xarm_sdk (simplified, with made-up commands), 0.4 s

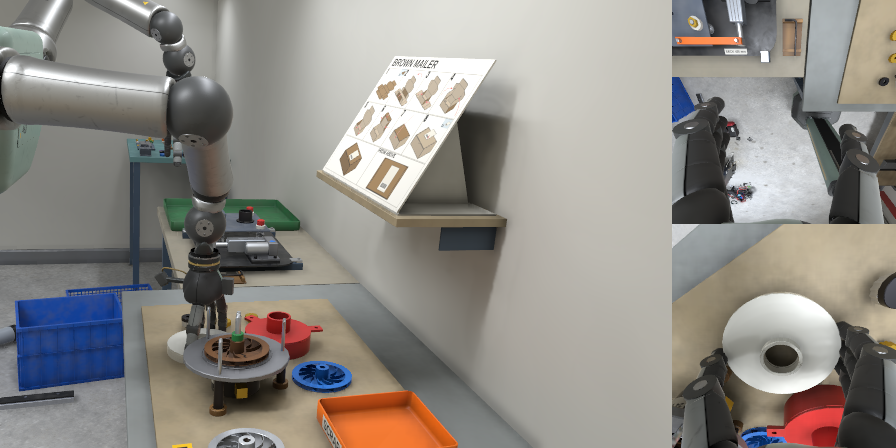R 446 -71 32, 0 -1 -100, 33 95 -1, 126, tips 0 -75 144, 23 64 147, 0 68 147, -23 66 147. L 398 392 322, 0 0 -100, 0 -100 0, 126, tips 0 76 145, 23 -74 147, 0 -74 147, -23 -74 147. Base. Camera 372 -1280 572, 25 94 -23, 97 -24 8
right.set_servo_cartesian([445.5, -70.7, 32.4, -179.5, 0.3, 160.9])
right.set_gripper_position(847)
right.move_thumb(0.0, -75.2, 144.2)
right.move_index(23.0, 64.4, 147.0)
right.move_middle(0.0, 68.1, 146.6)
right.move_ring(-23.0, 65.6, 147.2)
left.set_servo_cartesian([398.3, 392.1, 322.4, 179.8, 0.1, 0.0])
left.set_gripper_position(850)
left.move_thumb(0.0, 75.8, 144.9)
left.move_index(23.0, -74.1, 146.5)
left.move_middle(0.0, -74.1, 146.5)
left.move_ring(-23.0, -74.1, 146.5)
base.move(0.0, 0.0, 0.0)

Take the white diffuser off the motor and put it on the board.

right.set_servo_cartesian([445.9, -71.0, 32.0, -179.7, 0.4, 161.0])
right.set_gripper_position(839)
right.move_thumb(0.0, -76.7, 143.9)
right.move_index(23.0, 65.3, 147.1)
right.move_middle(0.0, 68.9, 146.6)
right.move_ring(-23.0, 66.3, 147.3)
left.set_servo_cartesian([397.9, 392.2, 322.5, 179.9, 0.0, 0.0])
base.move(0.0, 0.1, 0.0)
